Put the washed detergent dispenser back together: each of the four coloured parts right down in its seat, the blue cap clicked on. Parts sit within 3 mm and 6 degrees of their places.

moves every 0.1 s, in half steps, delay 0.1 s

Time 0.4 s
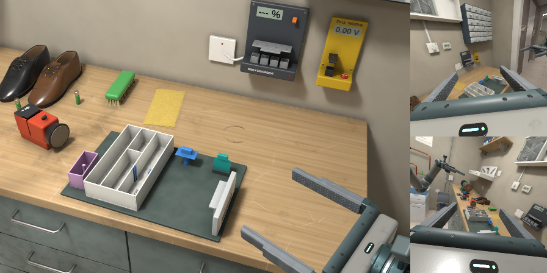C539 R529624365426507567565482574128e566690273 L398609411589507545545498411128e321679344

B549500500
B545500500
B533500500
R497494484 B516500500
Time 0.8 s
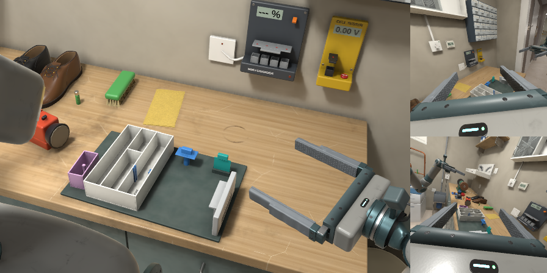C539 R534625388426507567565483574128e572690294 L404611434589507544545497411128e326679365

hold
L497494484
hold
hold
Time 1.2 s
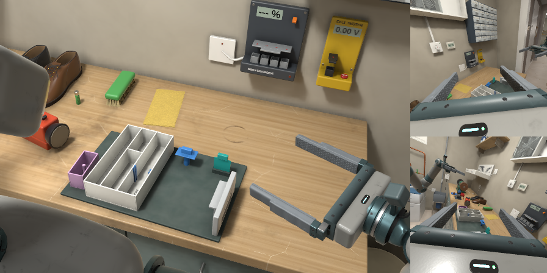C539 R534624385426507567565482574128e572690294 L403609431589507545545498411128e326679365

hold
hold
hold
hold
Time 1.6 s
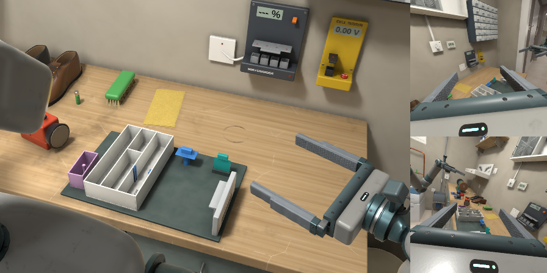C539 R534625387426507567565483574128e572690295 L404610434589507545545497411128e327679365

hold
hold
hold
hold
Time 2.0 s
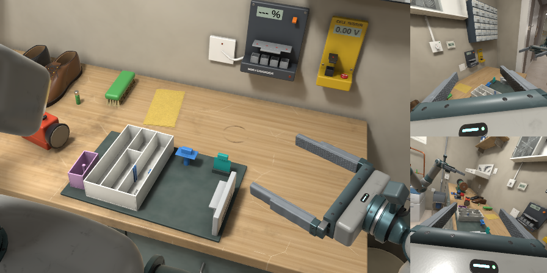C539 R534625386426507567565482574128e572690295 L404610433589507545545497411128e327679365

R500502511495502498500
R499508528485506495493
R497520558471512489500
R496530584459518485484
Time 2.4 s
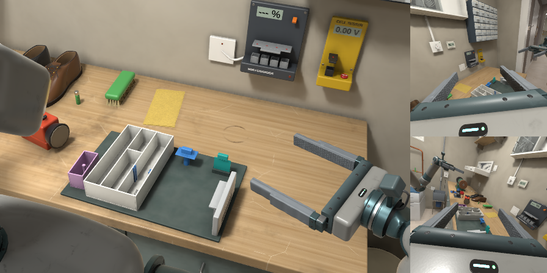C539 R534626391428514568566486574121e576686297 L404610433589507545545497411128e327679365

R494540604451524481500e588408577
R492546611446528479481e581400603
R490550611444534479500e563402624
R489550608444538479479e538410644
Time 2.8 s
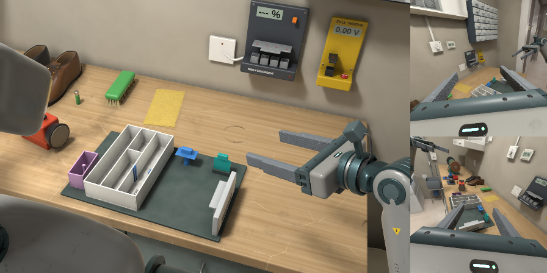C539 R532633407439539569574498567087e587674307 L404610433589507545545497411128e327679365

R487554602444542479500e509424658
R483556597446544479484
R479560592448546480500
R475562587451550481496e461434649
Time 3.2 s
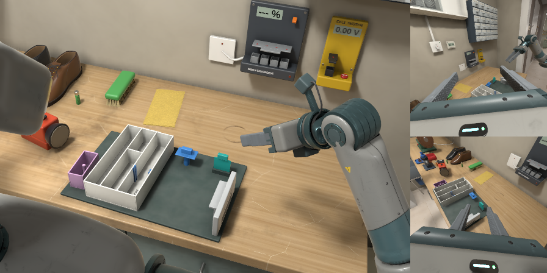C539 R530643425461568563588508547050e591661333 L404610433589507545545497411128e327679365

R471566580454554482500e466420633
R471570574455556482500e469408619
R469576568461560484500e460412609
R469580564466562487500e451422602
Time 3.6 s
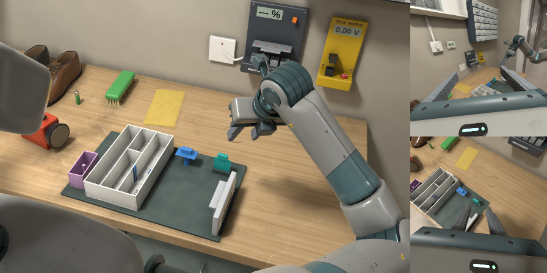C539 R525655440487586549599507515046e585648356 L404610433589507545545497411128e327679365

R469584557473560490500e448434588
R471584550480556492500e448446575
R476576540488546496500e456472551
R481564530494534500500
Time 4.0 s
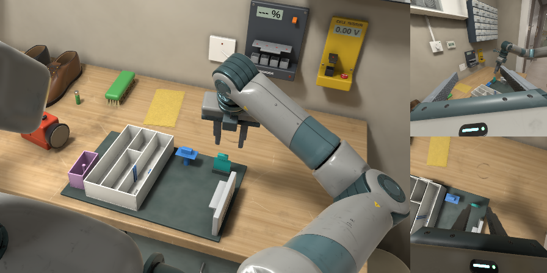C539 R520670450507593535598500480046e576636372 L403610433589507545545497411128e327679365

R488546519
R493528511501508502500
R499514504
hold
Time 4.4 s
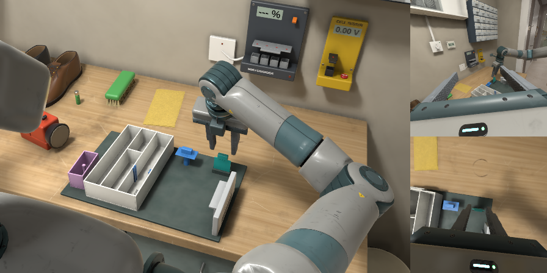C539 R518678454511594532595500468046e571636376 L404610433589507545545497411128e327679365

R499500498
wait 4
R502496495
hold
hold
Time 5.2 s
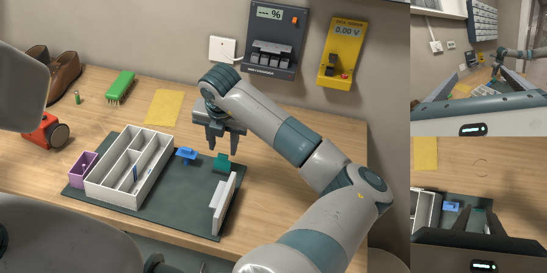C539 R517678454511594532595500468046e571637376 L403610433589507545545497411128e327679365

hold
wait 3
R501504497500498500497
R499512498500498500495
R499524498499496498500
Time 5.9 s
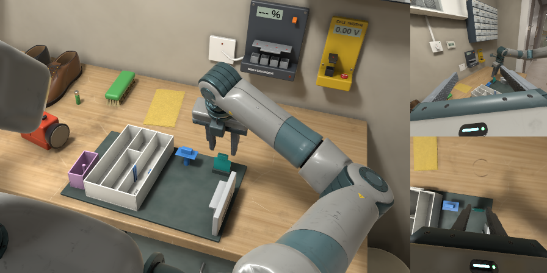C539 R518678454511594532595500468043e571637376 L403610433589507545545497411128e327679365

R497532499501496497500
R497528499
R499520498
hold
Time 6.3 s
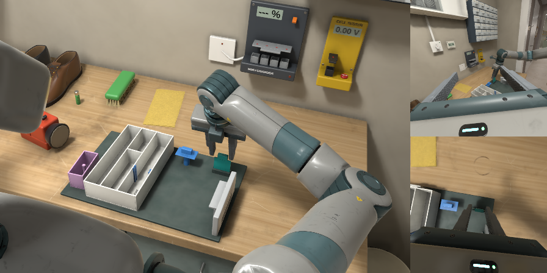C539 R517683454511594533596499470041e571639376 L403610433589507545545497411128e327679365

hold
hold
hold
R501498497500500500460
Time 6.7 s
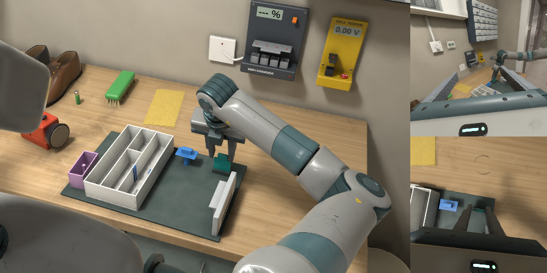C539 R517684454511594533596499471041e571640375 L403610433589507545545497411128e327679365

hold
hold
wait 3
R501492497
R501484497
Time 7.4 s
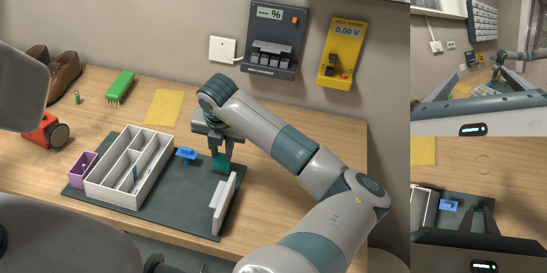C539 R517684454511594533596499471027e571639375 L403610433589507545545497411128e327679365

R499464496
R492448494
R473438490
R451440487e478460533
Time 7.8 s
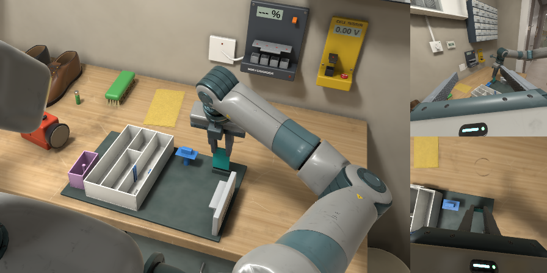C539 R516678454511594533596499471027e571637376 L404610433589507545545497411128e327679365

R421454479e470442542
R400468474499502503500e460438548
R386478470e444438553
R381482468e439446551
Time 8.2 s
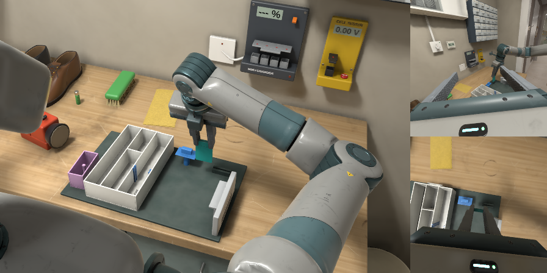C539 R500671450511594533595500470027e564626385 L403610433589507545545497411128e327679365

R379480468e431440552
R381480468e422444550
R385482468e421438547
R395488471499502503500e421454540
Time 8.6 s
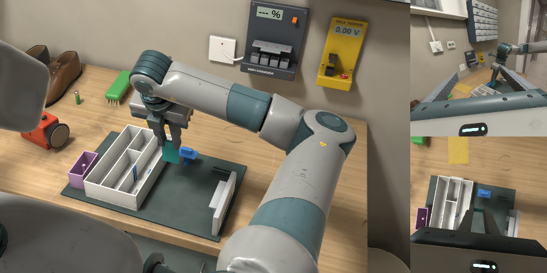C539 R479668445511594533595500470027e551616394 L403610433589507545545497411128e327679365

R416496477
R441504483
R468508488
R487510494
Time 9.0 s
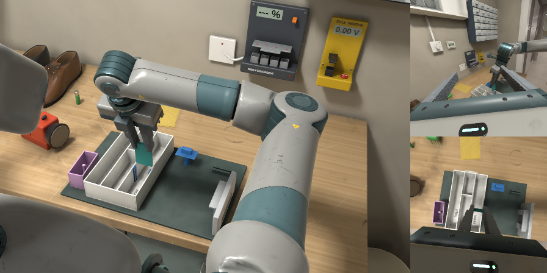C539 R467668442510594532595500469027e543613397 L403610433589507545545497411128e327679365

hold
hold
hold
hold
hold
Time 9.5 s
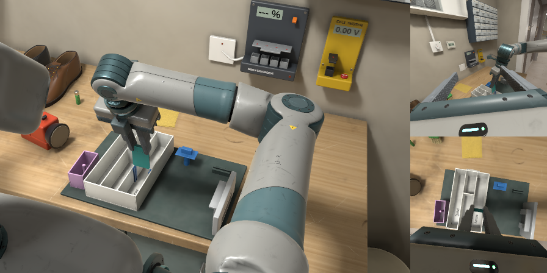C539 R466669442510594532595501469027e541614398 L403610433589507545545497411128e326679365

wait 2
R503498497502500499500
hold
R505500496504500499500
R503502497
R503508497
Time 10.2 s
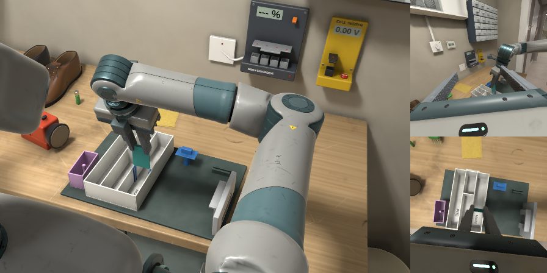C539 R467669441510594533595500469027e541614398 L403610433589507545545497411128e326679365

R501510497
R501512497
R501512497
R501512497
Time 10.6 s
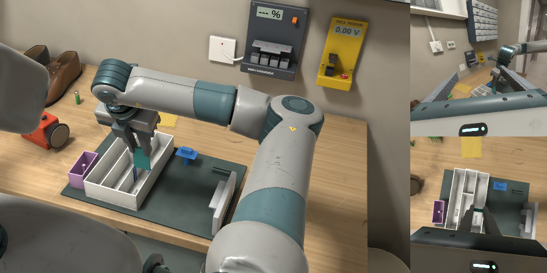C539 R467671441511594534595500469027e541615398 L403610433589507545545497411128e326679365

R501512497
R503514497
R503514497
R501514497
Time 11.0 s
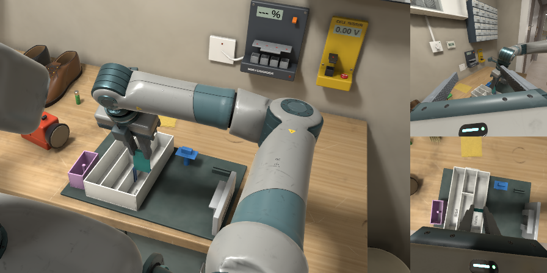C539 R467673441511594534595500469027e541617397 L403610433589507545545497411128e326679365

R501512497
R501512497
R501512497
R501512497
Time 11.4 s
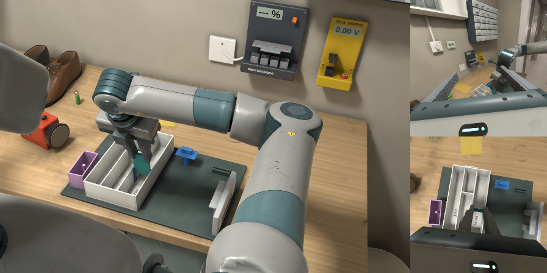C539 R467676441511594533595500469027e541619397 L403610433589507545545497411128e326679365

R501512497
R501512497
R503512497
R503512497
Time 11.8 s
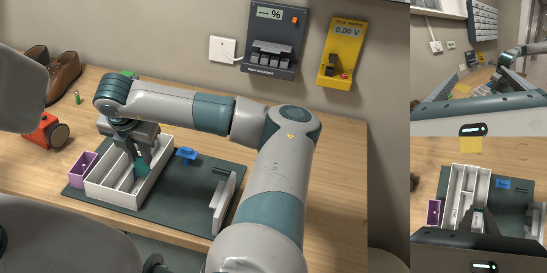C539 R466679442511594534595500469027e541620397 L403610433589507545545497411128e326679365

R503512497
R501512497
R502512499
R502512499
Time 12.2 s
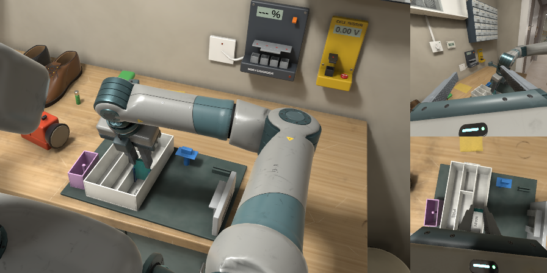C539 R467681441510594534595501469027e542621397 L403610433589507545545497411128e326679365

R501512497
R501510497
hold
hold
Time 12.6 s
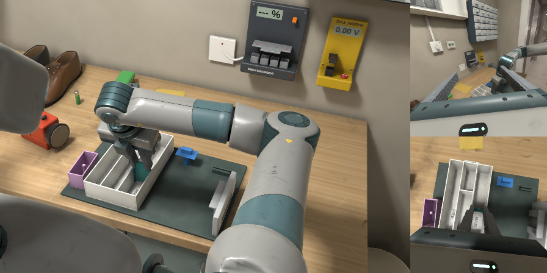C539 R467683442511594534595500469027e541623396 L403610433589507545545497411128e326679365

hold
R501498497500500500513
hold
R501496497
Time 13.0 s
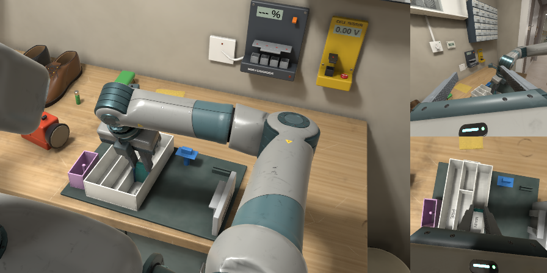C539 R467683442511594533595500469040e541623396 L403610433589507545545497411128e327679365

hold
hold
hold
R501492497
R504484499
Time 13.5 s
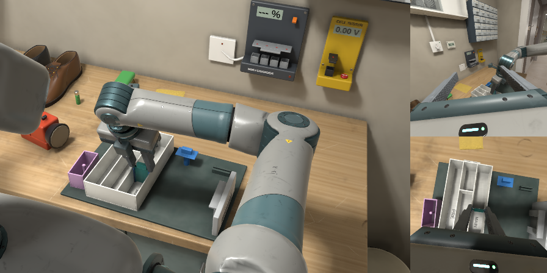C539 R467683442511594533595500469040e541623396 L403610433589507545545497411128e327679365

R504466501
R510450503500500500503
R524448515
R543458527
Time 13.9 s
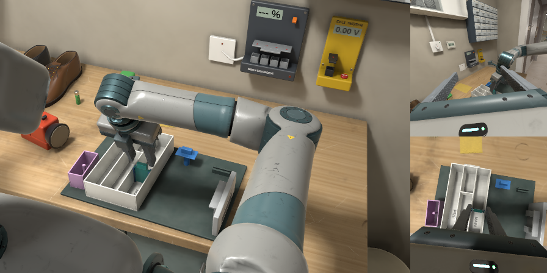C539 R468676443510594533595500469043e542619397 L403610433589507545545497411128e327679365

R569482546
R586502559500500500504
R597518566
R595522566
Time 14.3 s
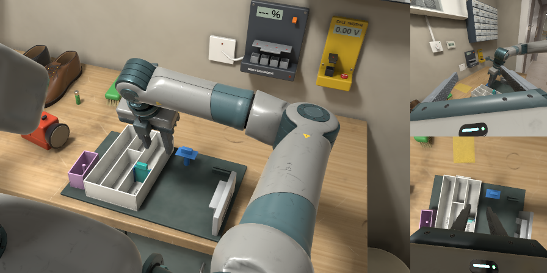C539 R481675452511594533595500469047e551617394 L404610433589507545545497411128e327679365

R582522558502500499500
R565522545
R542518528
R524514513
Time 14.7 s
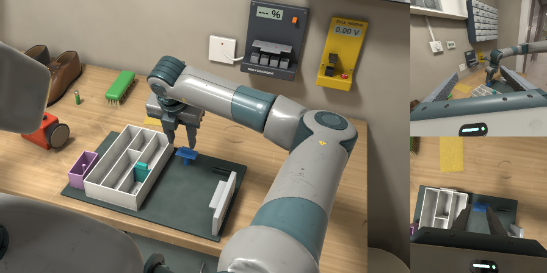C539 R492679461511594533595500469047e555618391 L403610433589507545545497411128e326679365

hold
hold
hold
hold
R501498497
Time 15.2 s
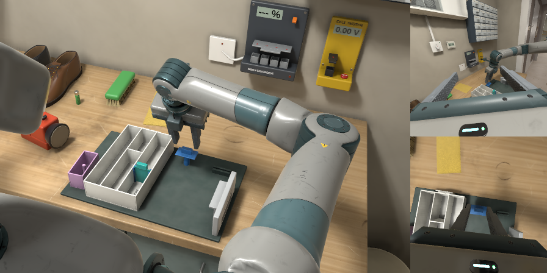C539 R494681462511594534595500469047e556619391 L403610433589507545545497411128e326679365

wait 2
R501504497500502500500
R503512497500502500496
R503524497
R505530496
R503526497
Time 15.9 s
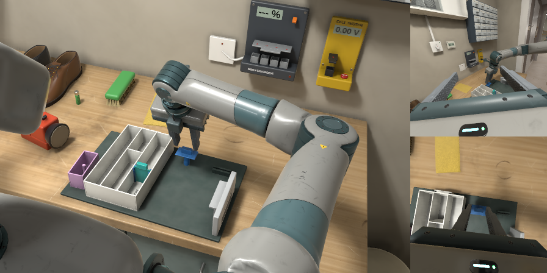C539 R494683462511594533595500468043e556621390 L403610433589507545545497411128e327679365

R503518497
hold
hold
hold
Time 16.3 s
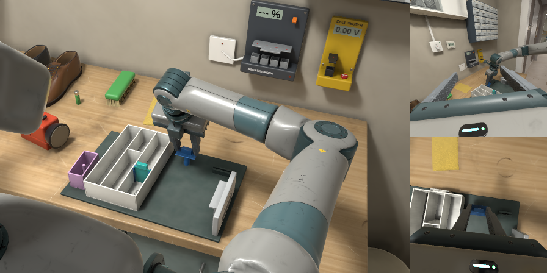C539 R494687462511594533595500468043e556623390 L403610433589507545545497411128e327679365

R501498497500500500460
R501498497500500500460
R501498497500500500471
hold
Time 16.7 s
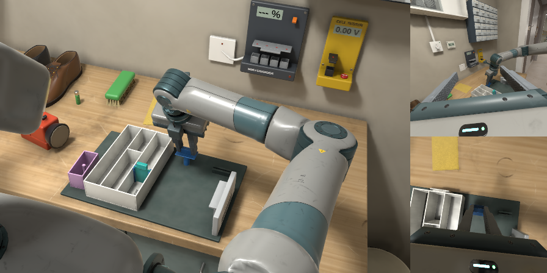C539 R494687462511594533595500468029e556623390 L403610433589507545545497411128e327679365

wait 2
R501492497
R501480497
R501456497e503470503
R499434496500498500500
R488424496500490500500
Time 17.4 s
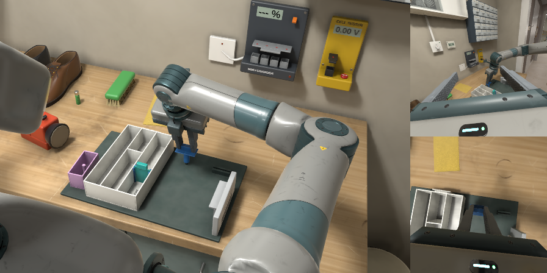C539 R494683462511594533595500468029e556621390 L403610433589507545545497411128e327679365

R471428491500478500500
R445450488500462500500
R424470482500448500500
R408488479500436500500
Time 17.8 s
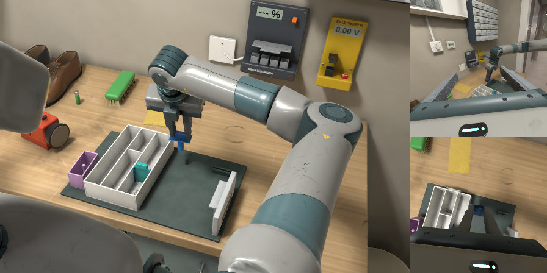C539 R486672460505594535599500487029e555613392 L403610433589507545545497411128e327679365

R403494477501432502500
R401498477501430502500
R400498476501430502500
R400496474501428502500
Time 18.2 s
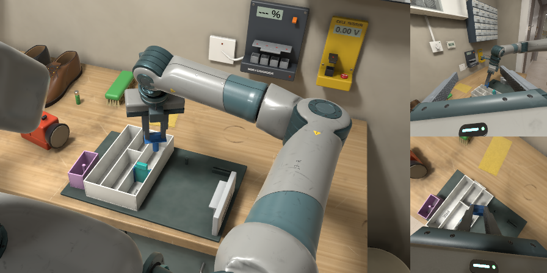C539 R471671457492594534597500523029e552613394 L403610433589507545545497411128e327679365

R400496474500428500500
R400496474500430500500
R402498473501430502500
R401498471501430502500
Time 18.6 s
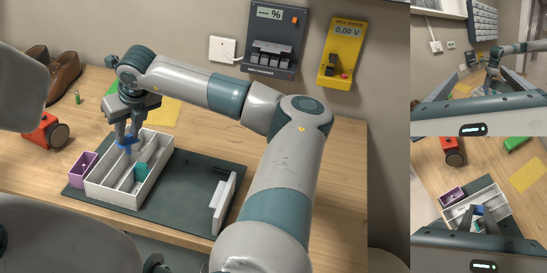C539 R451671452478594527576499565029e543614397 L403610433589507545545497411128e327679365

R403498470501430502500
R405498472500432500500
R412500472500434500500
R426504477500446500500
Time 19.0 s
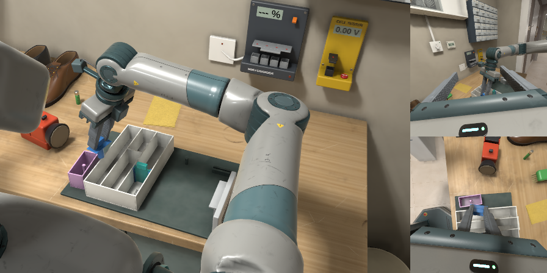C539 R435671448469594515543500590029e532615400 L403610433589507545545497411128e327679365

R447510481501460502500
R470512487501476502500
R488512491
R499508496
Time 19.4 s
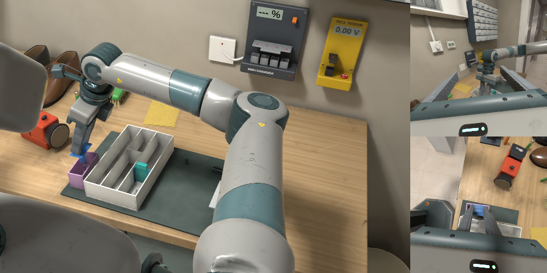C539 R427673445466594509525500597029e527617401 L403610433589507545545497411128e327679365

hold
hold
hold
hold
hold
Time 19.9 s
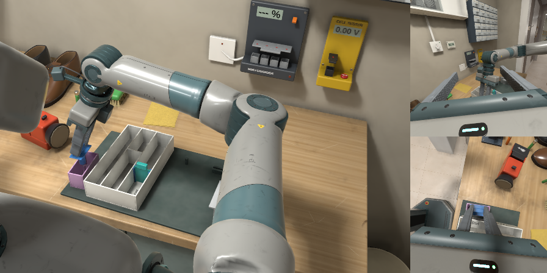C539 R427674445466593509525500597029e526617401 L403610433589507545545497411128e327679365

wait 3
R501500497501500502500
R503504497
R503510497
R501512497501500502500
R501512497
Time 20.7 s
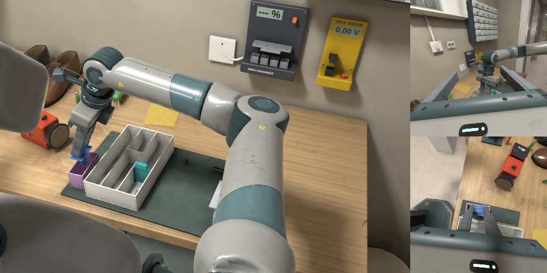C539 R427675445465593509525500597029e527618401 L403610433589507545545497411128e327679365

R501512497
R501512497
R501516497
R499514498
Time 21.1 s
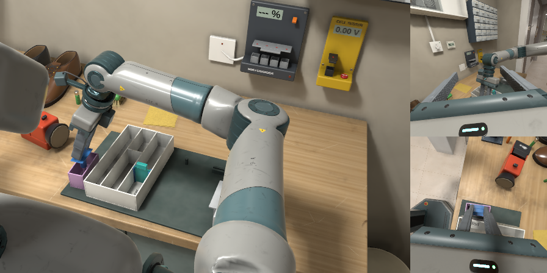C539 R427678446464593509525500597029e527620401 L403610433589507545545497411128e327679365

R501512497
R501512497
R501512497
R501512497
